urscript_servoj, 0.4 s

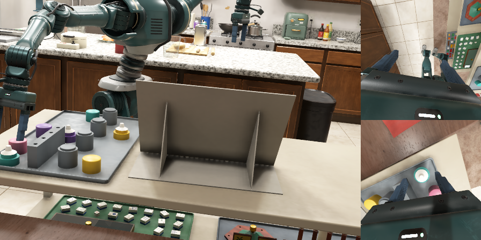R joints 76 99 -108 43 -72 57 25, 155 -848 91, 3 -26 -97, -99 -15 1, 70. L joints -22 127 34 117 123 -80 42, 372 282 310, 0 0 -100, 0 -100 0, 110. Torso joints 449. Base. Camera 1040 -1583 494, -43 85 -29, 88 47 8
servoj([1.3315, 1.7215, -1.8845, 0.7589, -1.2511, 0.9930, 0.4315]) # right
rq_move(92) # right
servoj([-0.3899, 2.2179, 0.5878, 2.0431, 2.1499, -1.3973, 0.7356]) # left
rq_move(0) # left
set_torso([0.449])
set_base([0.000, 0.000, 0.0000])

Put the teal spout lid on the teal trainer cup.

servoj([1.3273, 1.7077, -1.9184, 0.7474, -1.2150, 0.9722, 0.4236]) # right
servoj([-0.3904, 2.2193, 0.5881, 2.0426, 2.1503, -1.3973, 0.7358]) # left
set_base([0.000, 0.000, 0.0001])
